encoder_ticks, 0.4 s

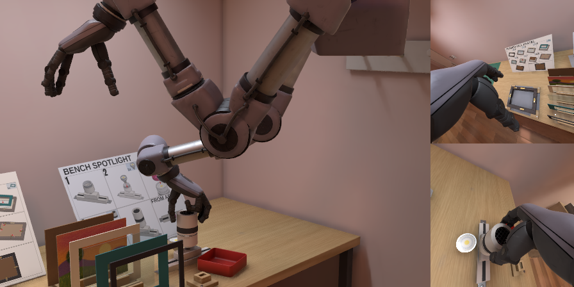R joints 18 1 56 -14 -106 158, 391 -346 135, 6 -1 -100, -93 -37 -5, 63, tips 15 8 124, 24 86 126, 5 86 126, -11 40 66, -27 38 59. L joints 28 -16 124 163 114 171, 511 93 534, 0 0 -100, -100 0 0, 96, tips 15 12 123, 26 -105 124, 5 -106 125, -16 -106 122, -40 -102 103. Torso joints 744. Base. Camera 119 1152 632, 12 -97 -19, -99 -13 -1
2257,2056,2689,1894,842,3851,63,15,8,124,24,86,126,5,86,126,-11,40,66,-27,38,59,2369,1871,3456,3905,3341,3990,96,15,12,123,26,-105,124,5,-106,125,-16,-106,122,-40,-102,103,744,0,0,2048

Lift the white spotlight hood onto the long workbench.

2262,2058,2685,1899,837,3858,54,15,9,125,24,78,126,5,78,126,-11,40,66,-27,37,59,2370,1872,3455,3905,3342,3990,96,15,12,123,26,-105,124,5,-106,125,-16,-106,122,-40,-102,103,744,0,0,2048
